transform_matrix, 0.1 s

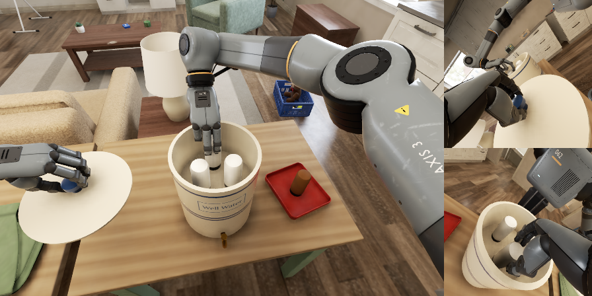R 505 58 274, 0 1 -100, -99 -17 0, 50, tips 17 13 124, 27 79 125, 6 79 125, -13 42 60. L 345 335 290, 19 -25 -95, -34 89 -30, 25, tips 17 -26 123, 25 -67 125, 6 -67 124, -14 -62 121. Camera 129 7 678, 65 4 -76, 7 -100 0
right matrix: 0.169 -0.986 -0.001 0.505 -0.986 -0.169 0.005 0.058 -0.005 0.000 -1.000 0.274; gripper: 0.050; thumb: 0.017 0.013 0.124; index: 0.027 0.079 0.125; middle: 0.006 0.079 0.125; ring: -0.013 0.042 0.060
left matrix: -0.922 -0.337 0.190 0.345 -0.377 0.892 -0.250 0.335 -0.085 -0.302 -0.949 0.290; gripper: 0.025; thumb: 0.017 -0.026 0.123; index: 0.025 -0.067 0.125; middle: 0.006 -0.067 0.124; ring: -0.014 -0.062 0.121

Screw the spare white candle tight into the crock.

right matrix: 0.605 -0.796 -0.001 0.504 -0.796 -0.605 -0.004 0.058 0.003 0.003 -1.000 0.275; thumb: 0.017 0.014 0.124; index: 0.026 0.080 0.125; ring: -0.013 0.041 0.065
left matrix: -0.922 -0.336 0.191 0.344 -0.376 0.892 -0.250 0.335 -0.087 -0.303 -0.949 0.293; gripper: 0.010; thumb: 0.020 -0.051 0.115; index: 0.023 -0.047 0.117; middle: 0.006 -0.055 0.119
